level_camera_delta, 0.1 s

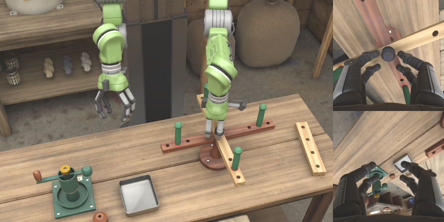R -166 1002 949, 3 94 -34, 92 -16 -35, 55, tips 19 -35 146, 18 36 147, -18 35 146, -18 -35 147. L 157 1055 927, 0 100 1, -16 1 -99, 39, tips 18 28 146, 18 -28 146, -18 -27 146, -18 27 146. Base. Camera 2003, 0 72 69, 100 0 0

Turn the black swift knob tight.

R500500500500500500499t500500500i500500500m500501500r500499500 L501500492499444500499t500501500i500499500r500500500 B500500500
